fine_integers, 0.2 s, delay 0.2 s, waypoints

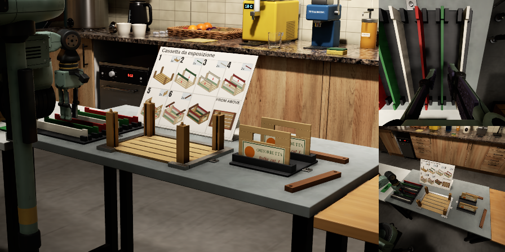R 602 267 63, 0 0 -100, -100 -1 0, 26. Base. Camera -775 -1318 522, 77 60 -24, 62 -79 1
60231,26672,6305,-22362,22054,21,2623,0,0,0

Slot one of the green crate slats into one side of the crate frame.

60135,26769,5180,-22262,22161,117,2624,5,6,-5
